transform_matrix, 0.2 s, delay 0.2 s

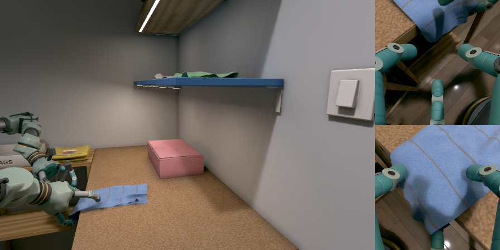R 580 -28 4, 58 58 -57, 41 -81 -41, 82, tips 0 -50 147, 42 24 147, -42 24 147. L 498 94 5, 58 -58 -57, -41 -81 42, 59, tips 0 38 147, 33 -19 146, -32 -19 146. Base. Camera 684 -796 385, 30 94 -17, 95 -30 1
right matrix: 0.705 0.414 0.576 0.580 0.000 -0.812 0.583 -0.028 0.709 -0.411 -0.573 0.004; gripper: 0.082; thumb: 0.000 -0.050 0.147; index: 0.042 0.024 0.147; middle: -0.042 0.024 0.147
left matrix: 0.707 -0.410 0.576 0.498 0.005 -0.812 -0.583 0.094 0.707 0.415 -0.573 0.005; gripper: 0.059; thumb: 0.000 0.038 0.147; index: 0.033 -0.019 0.146; middle: -0.032 -0.019 0.146
base: 0.000 0.000 0.000

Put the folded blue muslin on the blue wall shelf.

right matrix: 0.706 0.413 0.575 0.573 0.000 -0.812 0.583 -0.030 0.709 -0.411 -0.573 0.006; gripper: 0.069; thumb: 0.000 -0.042 0.147; index: 0.037 0.021 0.147; middle: -0.037 0.021 0.147
left thumb: 0.000 0.037 0.147; middle: -0.033 -0.019 0.146
